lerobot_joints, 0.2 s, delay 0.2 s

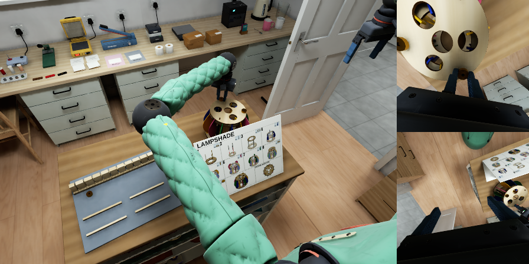R joints 144 63 -121 113 -63 98 -135, 630 -393 536, 0 0 -100, 0 100 0, 110. L joints 92 19 -99 74 94 -82 16, 920 -6 190, 0 0 -100, 63 77 0, 23. Torso joints 751. Base. Camera 107 410 970, 61 -22 -76, -31 -95 3
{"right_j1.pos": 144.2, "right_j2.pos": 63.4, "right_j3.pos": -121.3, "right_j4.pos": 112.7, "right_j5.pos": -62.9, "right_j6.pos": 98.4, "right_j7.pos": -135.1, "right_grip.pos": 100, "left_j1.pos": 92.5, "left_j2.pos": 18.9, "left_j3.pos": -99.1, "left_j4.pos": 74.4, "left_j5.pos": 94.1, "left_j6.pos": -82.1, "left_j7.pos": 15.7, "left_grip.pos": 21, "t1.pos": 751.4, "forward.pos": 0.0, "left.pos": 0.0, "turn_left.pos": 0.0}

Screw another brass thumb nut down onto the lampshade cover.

{"right_j1.pos": 144.5, "right_j2.pos": 63.1, "right_j3.pos": -121.1, "right_j4.pos": 112.2, "right_j5.pos": -62.4, "right_j6.pos": 98.9, "right_j7.pos": -135.2, "right_grip.pos": 100, "left_j1.pos": 92.7, "left_j2.pos": 18.8, "left_j3.pos": -98.8, "left_j4.pos": 74.3, "left_j5.pos": 94.2, "left_j6.pos": -82.7, "left_j7.pos": -36.0, "left_grip.pos": 11, "t1.pos": 744.1, "forward.pos": 0.0, "left.pos": 0.0, "turn_left.pos": 0.0}
